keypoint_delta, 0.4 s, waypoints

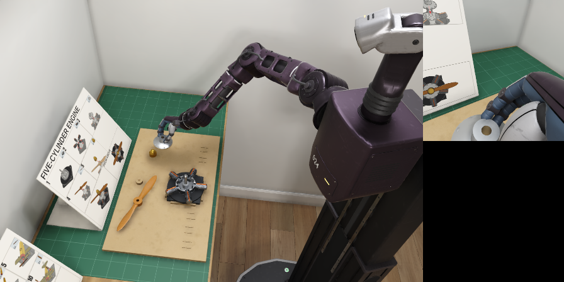R -128 1039 981, -44 86 -26, -52 -1 86, 21, tips 12 18 105, 20 52 105, 5 52 105, -9 35 48, -18 35 43. Base. Camera 1179, 4 73 68, 100 -5 0

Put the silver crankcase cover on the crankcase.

R585507368508500497516500466t502516496i499492498m500493497r500500500l500499501 B500500500
